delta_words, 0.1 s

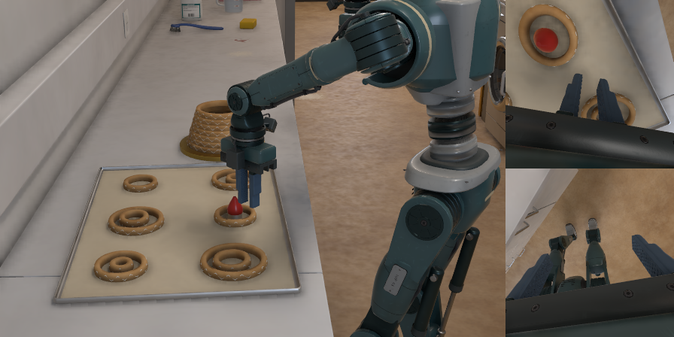R 266 468 1969, 0 100 0, 57 0 82, 110. L -17 608 1366, 0 100 0, 71 0 -70, 22. Base. Camera 689, -1 37 93, 100 1 0

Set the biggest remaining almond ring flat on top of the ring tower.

R right 0 L right 4 down 11 near 52 ccw 1 B500500500
